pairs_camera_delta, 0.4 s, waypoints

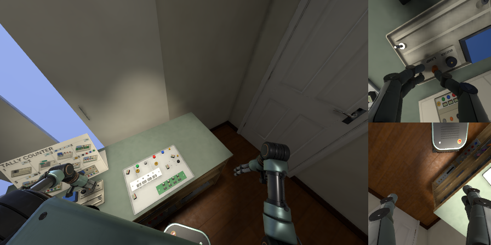R 347 275 639, 0 70 72, -97 -17 16, 126, tips 0 -75 146, 12 74 147, -12 74 147. L -586 401 761, 2 69 72, -100 -1 4, 19, tips 0 18 145, 12 -17 147, -12 -18 147. Base. Head 14 46. Camera 1664, 0 -69 -72

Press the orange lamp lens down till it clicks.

R: position x=+0 y=+0 z=+0 | L: position x=+5 y=+8 z=+8 rotation rx=+0.0 ry=-0.2 rz=+0.2 grip=+1 thumb thumb_x=+0 thumb_y=-1 thumb_z=-1 index index_x=+0 index_y=+0 index_z=+1 middle middle_x=+0 middle_y=+0 middle_z=+0 | base forward=+0 left=+0 turn_left=+0.0
